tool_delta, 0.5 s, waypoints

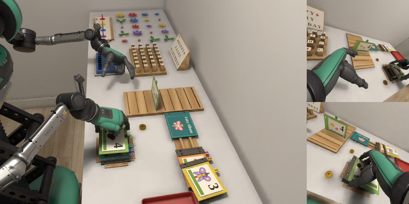R -124 660 684, -4 96 28, 99 0 15, 60, tips 16 -4 125, 14 96 125, 6 45 62, -10 42 56, -22 41 51. L -134 632 973, 7 48 -87, -98 -12 -14, 96, tips 15 12 123, 24 -106 124, 6 -106 125, -10 -41 66, -22 -40 59. Base. Camera 719, 1 62 78, 100 -2 0

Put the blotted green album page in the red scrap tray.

R503500490500500500485t500544497i504457496m500499501r500501500l501499501 Lt500500500i500500500m500500500r500500500l500500500 B500500500
